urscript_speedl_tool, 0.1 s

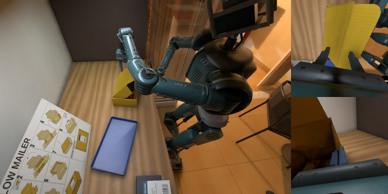R -61 634 811, -99 9 3, 3 -2 100, 2. L -77 510 677, 1 100 0, 100 -1 -5, 60. Base. Camera 743, 4 74 67, 100 -6 0

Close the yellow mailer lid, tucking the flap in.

speedl(in_tool([0.000, 0.000, 0.000, 0.00, 0.00, 0.00]), a=5) # right
rq_move(255) # right
speedl(in_tool([0.004, 0.049, 0.063, 0.00, 0.00, 0.00]), a=5) # left
rq_move(115) # left
set_base([0.000, 0.000, 0.00])
